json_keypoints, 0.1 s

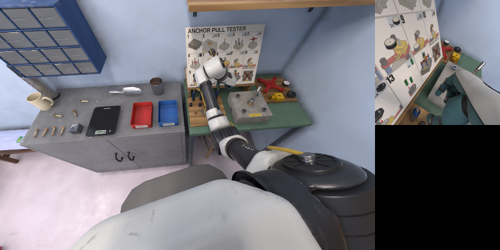R 556 -396 973, 29 -4 -96, -10 -100 1, 24, tips 14 20 124, 15 74 126, 6 44 74, -10 41 66, -21 39 60. Base. Camera 60 -24 1505, 49 -16 -86, -30 -95 0
{"arm": {"points": [521.8, -392.1, 1087.4, 558.4, -374.5, 972.4, 554.0, -418.2, 972.7], "thumb": [14.4, 19.7, 124.4], "index": [15.2, 73.7, 126.0], "middle": [6.4, 43.6, 74.0], "ring": [-9.7, 40.6, 65.6], "little": [-21.4, 38.9, 59.7]}, "base": [0.0, 0.0, 0.000]}

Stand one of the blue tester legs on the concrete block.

{"arm": {"points": [552.8, -389.6, 1068.0, 585.1, -370.2, 952.0, 583.0, -413.9, 952.3], "thumb": [14.5, 19.2, 124.3], "index": [15.2, 73.5, 125.9], "middle": [6.4, 43.9, 73.6], "ring": [-9.8, 40.6, 64.9], "little": [-21.1, 38.9, 59.9]}, "base": [0.0, 0.1, 0.000]}
